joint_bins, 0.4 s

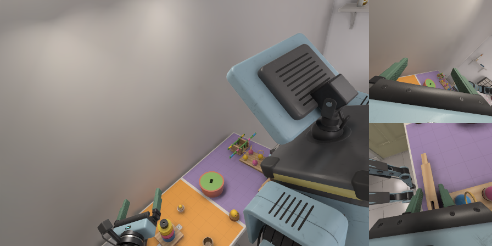R joints 30 62 -45 127 -108 51 -43, 302 -174 20, 4 63 -78, 100 -7 -1, 40. L joints 15 50 45 116 -62 65 -20, 428 420 397, 70 -71 -7, -65 -68 34, 110. Torso joints 440. Base. Camera -16 535 951, 65 -49 -58, -68 -72 -16

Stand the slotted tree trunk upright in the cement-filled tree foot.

128 127 128 128 127 128 128 1 128 128 128 128 128 128 128 255 128 128 128 128
